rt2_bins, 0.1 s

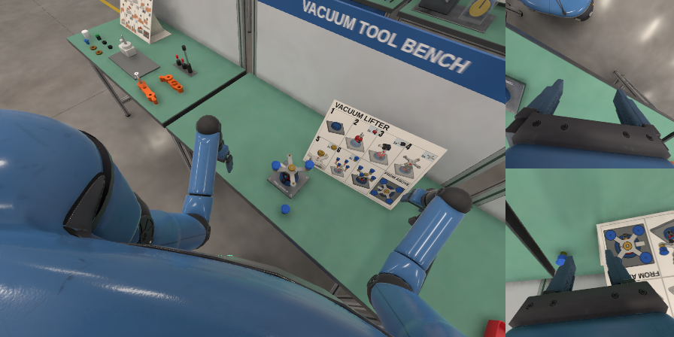R 602 -407 107, 40 -9 -91, 22 97 0, 56. L 460 336 121, 0 0 -100, 0 100 0, 94. Base. Camera 93 27 851, 47 20 -86, 39 -92 0

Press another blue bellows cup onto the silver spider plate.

0 136 112 122 126 124 122 102 128 128 128 128 128 128 0 128 128 128
